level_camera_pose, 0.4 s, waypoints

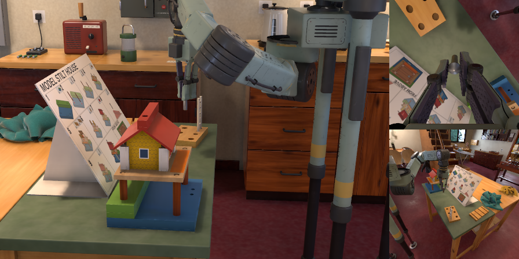R -22 325 1372, 0 100 1, 70 1 -71, 17. Base. Camera 510, 0 30 95, 100 -1 0
R494581593500600501570501429017 B500500500

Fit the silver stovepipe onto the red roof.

R488565560500600500570500429010
